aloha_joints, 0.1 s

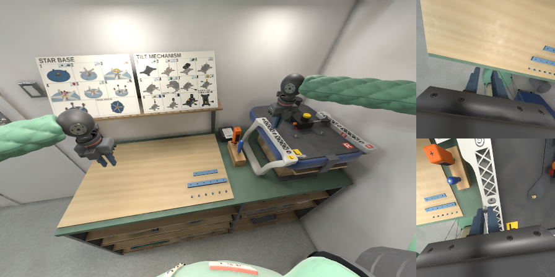R joints 107 70 -112 117 93 -82 43, 663 -404 1098, 0 0 -100, 6 -100 0, 10. L joints 84 78 -90 134 85 -87 60, 535 370 1060, 0 0 -100, 6 -100 0, 26. Torso joints 771. Base. Head -6 43. Camera 143 -8 1535, 72 -7 -69, -10 -100 0
[1.466, 1.358, -1.571, 2.338, 1.478, -1.511, 1.045, 0.24, 1.873, 1.213, -1.947, 2.043, 1.622, -1.435, 0.744, 0.09, 0.771, 0.000, 0.000, 0.000, -0.100, 0.749]

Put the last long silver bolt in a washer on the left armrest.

[1.470, 1.358, -1.569, 2.338, 1.483, -1.515, 1.045, 0.24, 1.884, 1.226, -1.977, 2.024, 1.611, -1.422, 0.710, 0.00, 0.768, 0.000, 0.000, 0.000, -0.100, 0.749]
